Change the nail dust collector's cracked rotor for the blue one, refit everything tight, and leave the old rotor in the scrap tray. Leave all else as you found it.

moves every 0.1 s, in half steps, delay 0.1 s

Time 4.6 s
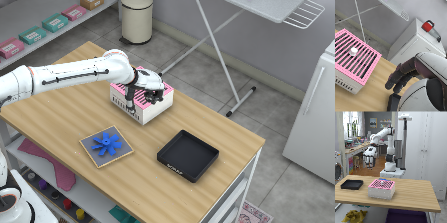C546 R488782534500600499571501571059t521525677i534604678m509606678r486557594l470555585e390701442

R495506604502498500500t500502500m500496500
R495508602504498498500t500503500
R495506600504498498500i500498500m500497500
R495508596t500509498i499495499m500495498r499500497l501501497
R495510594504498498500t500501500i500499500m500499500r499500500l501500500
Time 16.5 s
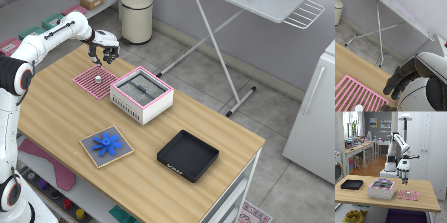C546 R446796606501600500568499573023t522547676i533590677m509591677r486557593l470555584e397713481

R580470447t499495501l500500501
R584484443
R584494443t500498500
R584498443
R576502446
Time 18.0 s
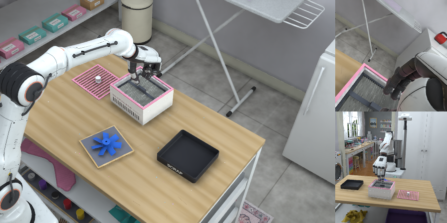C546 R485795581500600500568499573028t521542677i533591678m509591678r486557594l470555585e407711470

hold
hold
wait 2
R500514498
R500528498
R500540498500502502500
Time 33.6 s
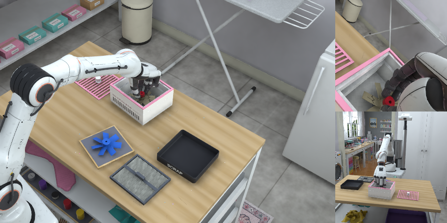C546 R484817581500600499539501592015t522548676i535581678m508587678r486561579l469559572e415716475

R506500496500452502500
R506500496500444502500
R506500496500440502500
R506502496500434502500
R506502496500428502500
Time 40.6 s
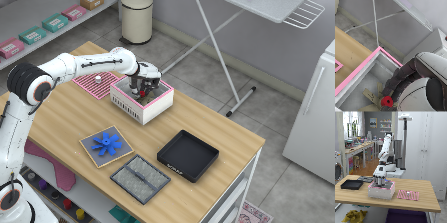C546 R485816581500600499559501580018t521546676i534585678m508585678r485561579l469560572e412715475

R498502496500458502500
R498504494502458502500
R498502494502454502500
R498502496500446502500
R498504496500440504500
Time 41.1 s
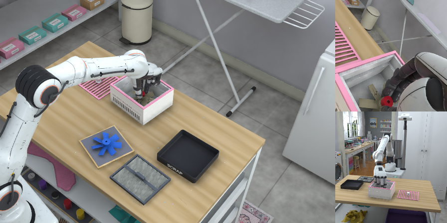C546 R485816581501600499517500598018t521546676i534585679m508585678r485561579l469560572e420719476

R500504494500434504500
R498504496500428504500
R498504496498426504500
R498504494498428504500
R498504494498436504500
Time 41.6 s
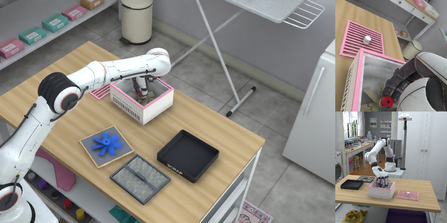C546 R485816581501600500453501588018t521546676i534585678m508585678r485561579l469560572e433735485

R498504494498448504500
R498504494498456502500
R498504494498468502500t501506499i499496499m500497499
R498504494496488502500t501500500i500501500m500499500
R498504494496512502500t500499500m500501500
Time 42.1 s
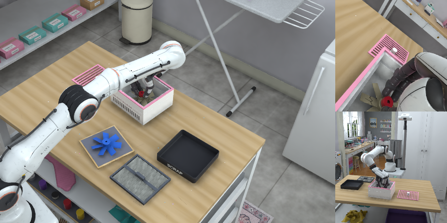C546 R486816581501600501422500562018t520546677i534585678m508585678r485561579l469560572e440751492

R498506494498530502500t500499500i500502500m500502500
R498504494500542500500t500498500i500502500m500503500
R500502496502548500500t500498500i500503500m500503500
R500498498502560498500t501496500i500506500m500505500r500498505l501498504
R500498498502570498500t501498500l500498504
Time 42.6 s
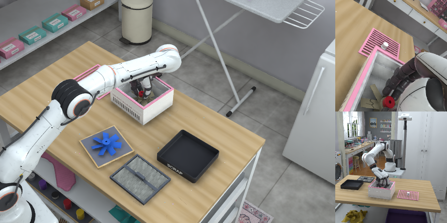C546 R485817581499600499442501582024t520543677i534588678m508589679r485561579l469560572e435738487

R498496496502574498500i500503500m501502500r500498510l501497508
R498498496502572498500r500498507l500499505
R498498498504566496500r500500505l501500504
R498498500502562496500m500499499r500500503l501500502
R498496500502556496500r500500503l501500502
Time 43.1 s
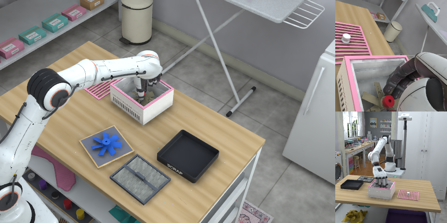C546 R485817581498600499505501600031t521541677i534592678m509593679r486558590l469557580e422721477

R498498500502546496500l500500502
R498498498500542496500r500499502l500500502
R498500498500542498500
R498498500500542498500l501499501
R498500500500540498500l501499501
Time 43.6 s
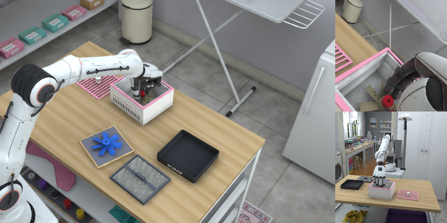C546 R485816581498600500550501587030t521541677i534592678m509592678r486557593l469556583e414715474

R498498500500538496500
R498498498498540498500
R500498500498544498500
R500500500500546498500
R500500500500552498500
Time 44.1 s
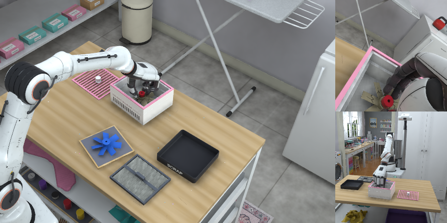C546 R485816581498600500582501558030t521541677i534592678m509592678r486557594l470555584e409715477

R500500498498562498500
R500500500498570498500
R500502500498574498500
R500500500498574498500
R500502500498574498500
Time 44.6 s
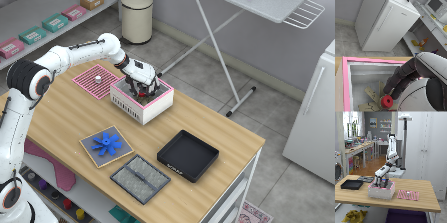C546 R485816581499600501600501498030t521541677i534592678m509592678r486557594l470555584e408722489

R500502498498574498500
R500504498498572500500
R500502498498564500500t500505500i500494499m500496500
R500502496498554502500
R498504496498546502500t500505500i500494500m500496500
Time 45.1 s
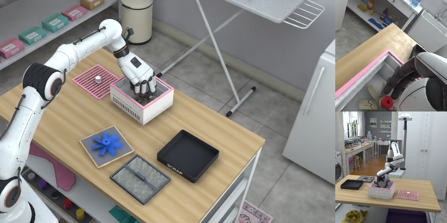C546 R485816581501600501578500438025t521543677i534589678m509590678r486557594l470555584e414742505

R500504496498542500500t501500500i500496500m500495500
R500504496500528500500i500501500
R498506496500512502500m500499500
Rt500506498i499497499m500499499
Rt501511497i499494499m500497498r500501496l500501497
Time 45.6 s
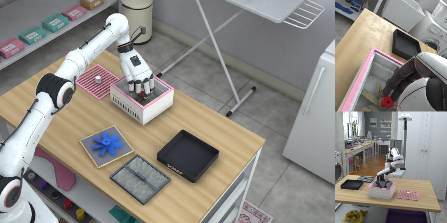C546 R485816581501600501560500420022t522544677i534587678m509586678r486557594l470555584e417755510

R500500496i499493499r500500496l501501496
Ri499494499r500500496
R500500496500492500500r500500496l501501496
R500500496500476500500r500500496
R500500496500464500500r500501496l500501497
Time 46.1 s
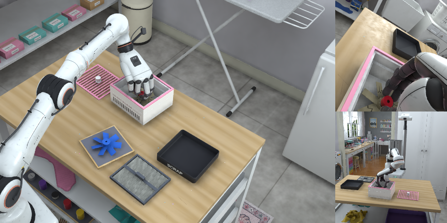C546 R485817581500600500562500421019t522546676i534586678m509586677r486557589l470557580e417754510

R500500496502460500500t501510498i499494498m500496499r500501496l500501497
R500500496502450500500t501512498r500501496l500501497
R500498496500436500500t501512497i499493498r500501496l500501497
R498498498500430500500r500501497l500501497
R498500498502428498500m499496498r500502498
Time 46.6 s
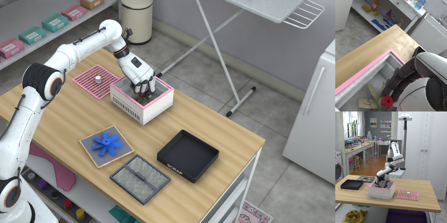C546 R485817581499600499590500457018t522546677i534586678m509585678r486558582l469559575e411733499

R500498496502426498500r499502498
R498498496502426500500
R500498496502426500500
R500498496504426500500
R498498496504434502500
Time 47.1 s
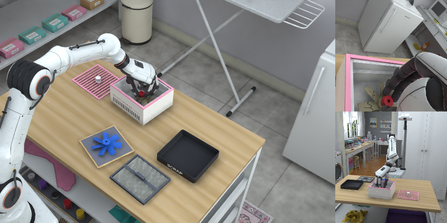C546 R485817581500600498595501532018t522547676i534586678m508586677r486560580l469559573e408716480

R498498496502446502500
R498500498502452500500
R498498498502456500500
R500498496502458502500
R500500496502460502500
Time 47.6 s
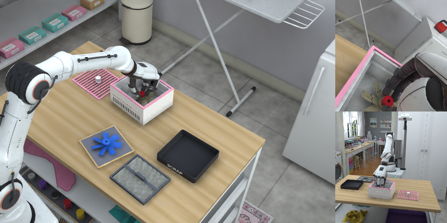C546 R485816581500600499571501570018t521547676i534586678m508586678r485560580l469559573e410714476

R500500496502462502500
R500500496502460502500
R498500498502458502500i498492497r500501499
R498500498502456502500
R498500498500454502500
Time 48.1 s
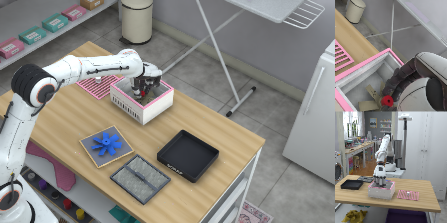C546 R485816581501600499535501594018t521547676i534586678m508586678r486560580l469559572e416716475

R500500496500448502500
R498500496500440504500
R498500496500434504500
R498502496500428504500
R498502496500428504500
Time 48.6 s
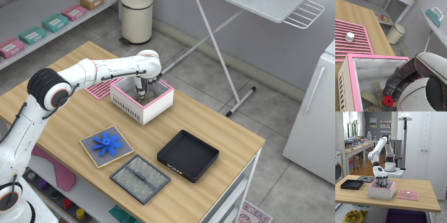C546 R486816581501600499480501598018t521547676i534586678m508586678r486561579l469559572e427726480

R498502496498428504500
R498502496498438504500
R498502496498450504500
R498502496498456504500
R496502496498468502500t501505499i499496499m500497499
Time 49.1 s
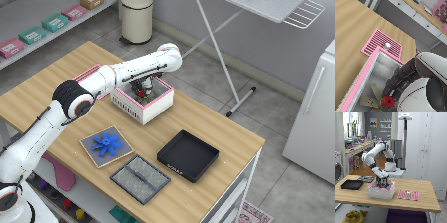C546 R486816581501600501431500572018t520547676i534585678m508586677r486561579l469559572e437743489

R496502496498488502500t499500500i500499500m500500501
R496502496498512502500t500499500i500501500m500501500
R498502496498532502500t500499500i500502500m500502500
R498500496498542500500t501499500i500503500m500503500
R500500496500550500500t501498500i500504500m500503500
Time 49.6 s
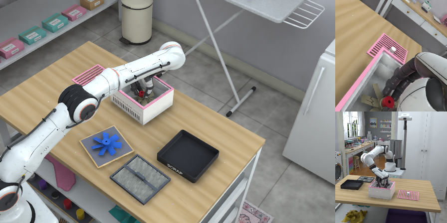C546 R485816581500600499431500573022t519544677i534587678m508588678r486561579l469559572e437743489

R500500498502562498500t501497500m500503500
R500498498502572498500i500503500r500499502l500499502
R498496498504574498500r500499505l501497504
R498498496504574496500t501499500m501500500r500498505l501497508
R498498496502570496500m501500500r500498509l500499505
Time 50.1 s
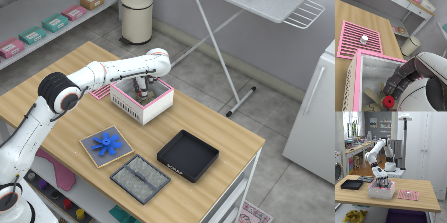C546 R485816581498600498479501598029t520542677i534591678m508592678r486559582l469558574e427726480

R498496500502564496500l500499503
R498496500502554496500r500501505l501500502
R498498498502546496500r500500503l501500502
R498498498502544496500r500500503l501500502
R498498500500542496500l500500503
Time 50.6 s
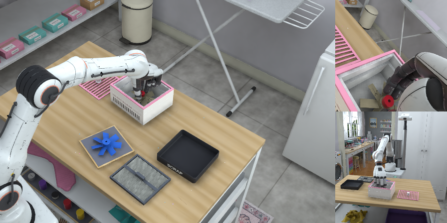C546 R485816581498600499538501592029t521541677i534592678m509592678r486558592l469556581e415716475

R498498500500542498500
R498500500502540498500r500499501
R498498500502540496500l501499501
R498496500500542498500
R498498500500544498500
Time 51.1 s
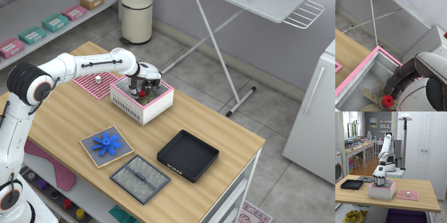C546 R485816581499600500571501571029t521541677i534592678m509592678r486557594l470555584e410714476

R500500500500546498500
R498500500500552498500
R498498500500562498500
R498500500500570498500
R498502502500574498500
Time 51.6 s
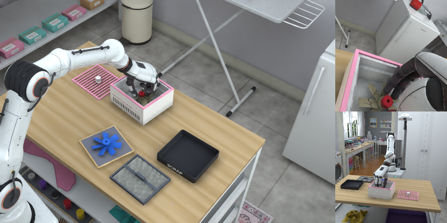C546 R485816581498600500594501533029t521541677i534592678m509592678r486557594l470555584e408716480

R498502500498574498500
R498500500498574498500
R498502500500574500500
R498504500500572500500
R500504498498566500500t500504500i500496500m500496500
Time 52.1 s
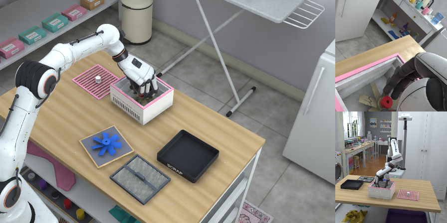C546 R485816581500600501593501464029t521541677i534592678m509592678r486557594l470555584e410729496

R500502498498552500500t500505500i500495500m500495500
R500502496500544500500i500495500m500495500
R500502496500540500500t500504500i500495500m500495500
R500504496500528502500t500499500i500499500m500495500
R500506496500512502500t501501500i499499500m500499500
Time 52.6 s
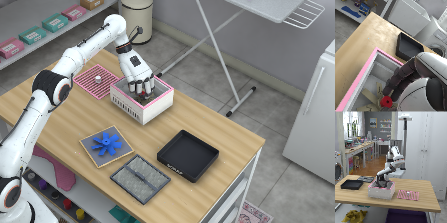C546 R485816581501600501564500423021t521544677i534587678m509586678r486557594l470555584e416750509

Rt501506499i499497499m500498499r500501498l500501499
Rt502512497i499495498m500497498r500500496l501501497
Rt502514496i499493498m500495497r500500496l501501496
R500500496500486500500t501513496r500500496l501501496
R500500496500470500500t501513496i499493498m499494498r500500496l501501496
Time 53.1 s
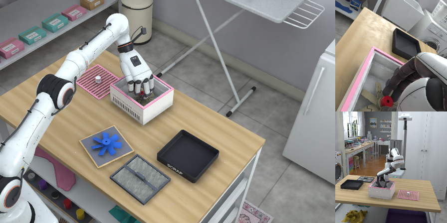C546 R485816581500600501560501420018t521546677i534586678m509585678r486557591l470556582e417755510

R500500496500462500500r500500496
R500498498500456498500r500501496l500501497
R500498498502446498500r500501496l500500497
R500498498502434500500r499501496l500501497
R500498498502428500500
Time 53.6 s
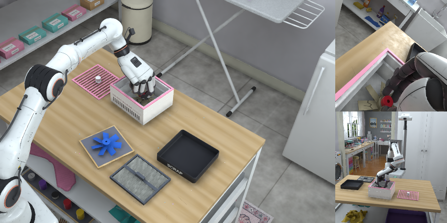C546 R485817581499600500589500454018t521546676i534586678m508584678r486558584l470557576e411732498

R500498498502426498500r499501497l500501497
R498498498502426498500
R498498498502426500500t500513497r500502498l500501498
R498498498502426500500
R498498498504428500500
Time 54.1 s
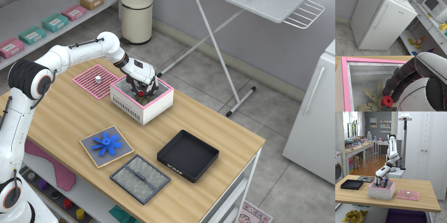C546 R485817581499600498597501524017t521546676i534586678m508584678r486559580l469559572e408717482

R498498496504440502500r500502499
R498498496502450502500
R498500498502454500500
R498500498504458500500
R498500496502460502500
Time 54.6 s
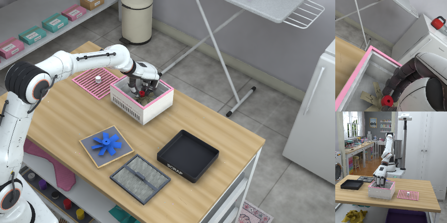C546 R485816581500600498574501567017t520547676i534586678m508585678r486561579l469559572e410715476

R498500498502460502500
R498500498502460502500
R498500496502458502500
R498500498500458504500
R498500498500456504500
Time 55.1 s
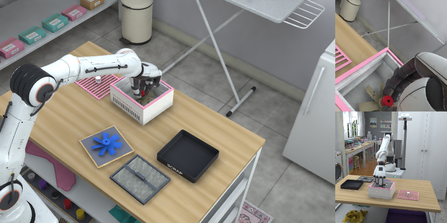C546 R485816581501600499540501592017t520547676i534586678m508585678r486561579l469559572e415716475

R498500496502450502500
R498500496502444502500
R498502496500440504500
R498502496500432504500
R498502496500428504500
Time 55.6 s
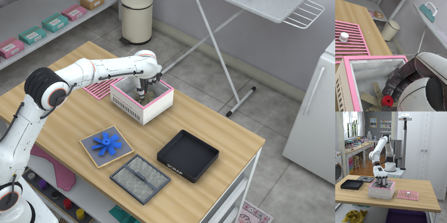C546 R486816581501600499488501599017t520547676i534586678m508586678r486561579l469559572e426724479

R498502496498428504500
R498502496498432504500
R498502496498440504500
R496502496498452504500
R496502496496460502500t502509497i499494498m500494497
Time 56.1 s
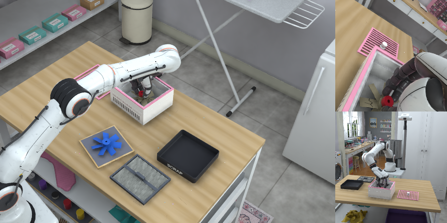C546 R486816581501600501431500573017t519547677i534586678m508585678r486561579l469559572e438745490

R496502496496478502500t501504499i500498499m500498499
R496502494498498502500t501500500i500501500m500501500
R498502494498520502500t500499500i500502500
R498502496498536500500i500503500m500502500
R498502496500544500500t501498500i500503500m500502500
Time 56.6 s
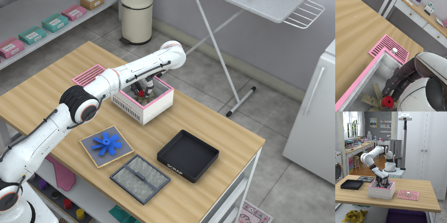C546 R485816581500600499428500569021t519544677i534586678m508587678r486561579l469559572e438745490

R500500496502554500500t501496500i500505500m500505500r500499501l500499501
R502498496502566498500t502496500m500505500r500496504l501498505
R500498498502574496500t501498500m501504500r500497509l500498504
R498498498502576496500t501500500m501501500r500500507l501498508
R500498498504570496500r500499504l500499505
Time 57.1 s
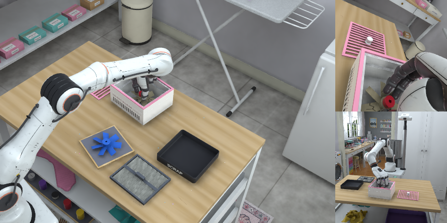C546 R485816581499600498471501596031t520540677i534592678m508593678r486558584l469557576e429728481

R500496498504566496500m500499500r500500503l500500504
R500496498502562496500r500500503l500500502
R498496500502552496500r500500503l501500502
R498498500502548496500r500500503l501500502
R500498500500544496500l501500502
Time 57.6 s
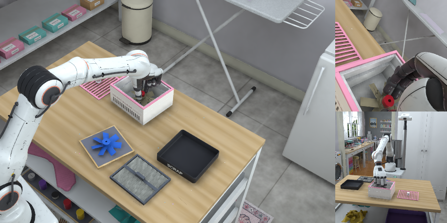C546 R485816581498600499530501595030t521541677i534592678m509592678r486558591l469556582e417717475

R500498500500542498500r500499502
R498498500502542498500l500499501
R498498498502542496500l500499501
R498496500500540496500
R500498500500542498500
